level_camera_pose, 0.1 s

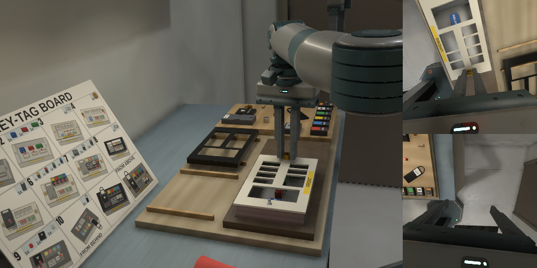R 466 253 1457, 0 100 0, 47 0 88, 128. L 169 386 844, 0 100 -1, -88 0 47, 19. Base. Camera 469, -3 36 93, 100 7 0
R616563614500600500547500588128 L542596461500600499412500547019 B500500500

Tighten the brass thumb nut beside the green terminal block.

R617563614500600500547500588128 L542596461499600500459500591000
